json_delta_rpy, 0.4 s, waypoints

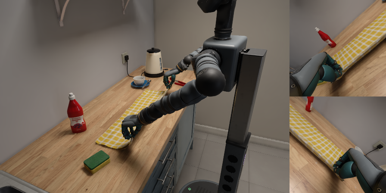R 405 -132 76, 9 12 -99, 90 41 13, 0, tips 14 39 124, 21 50 126, 2 47 125, -12 47 121, -27 49 109. L 290 408 74, 18 1 -98, -98 -6 -18, 0, tips 15 -39 125, 22 -50 125, 4 -48 126, -12 -47 122, -28 -48 109. Camera -202 962 639, 53 -72 -45, -82 -58 -4

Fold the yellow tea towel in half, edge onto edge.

{"right": {"position": {"x": -36.5, "y": -9.0, "z": -40.0}, "rotation": {"roll": 0.4, "pitch": 7.3, "yaw": 4.7}, "thumb": {"thumb_x": 3.8, "thumb_y": 28.5, "thumb_z": -14.1}, "index": {"index_x": -2.3, "index_y": -16.5, "index_z": -7.1}, "middle": {"middle_x": 2.4, "middle_y": -8.2, "middle_z": -4.7}, "little": {"little_x": 0.1, "little_y": 0.0, "little_z": 0.0}}, "left": {"position": {"x": -36.8, "y": -6.0, "z": -40.3}, "rotation": {"roll": -0.2, "pitch": 3.0, "yaw": -1.3}, "thumb": {"thumb_x": 3.7, "thumb_y": -29.8, "thumb_z": -13.5}, "index": {"index_x": -4.0, "index_y": 18.1, "index_z": -8.1}, "middle": {"middle_x": 0.3, "middle_y": 8.0, "middle_z": -4.4}, "ring": {"ring_x": 0.0, "ring_y": -0.9, "ring_z": 0.0}}}
